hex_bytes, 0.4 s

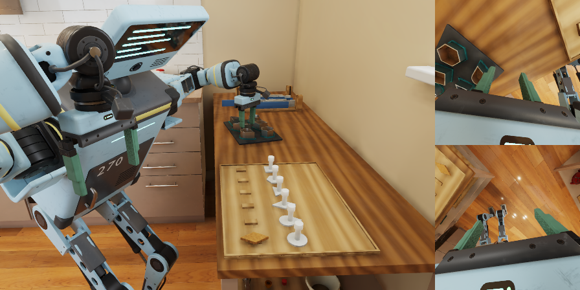R -199 254 469, 0 100 0, -50 0 -87, 110. L 117 426 1202, 1 100 1, -73 1 -68, 52. Base. Camera 549, -1 40 92, 100 2 0

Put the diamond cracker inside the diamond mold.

800800800800800800000B71B847F380280071B860800800800
